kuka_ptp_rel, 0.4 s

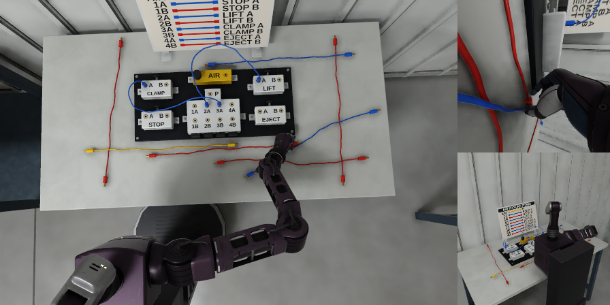R joints 36 80 -79 94 -4 -45 57, 419 -538 862, 6 -71 -70, 100 8 0, 13, tips 11 21 104, 13 58 105, 5 36 62, -8 34 55, -18 32 50. Torso joints 726. Base. Camera 255 -300 2113, 11 0 -99, -4 -100 -1

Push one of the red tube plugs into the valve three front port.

PTP_REL {A1 0.00, A2 -0.01, A3 0.00, A4 -0.05, A5 0.01, A6 0.04, A7 -0.01}
GRIP(6.4)
SET_thumb({thumb_x -0.5, thumb_y 5.2, thumb_z -0.2})
SET_index({index_x -0.5, index_y -4.0, index_z 0.0})
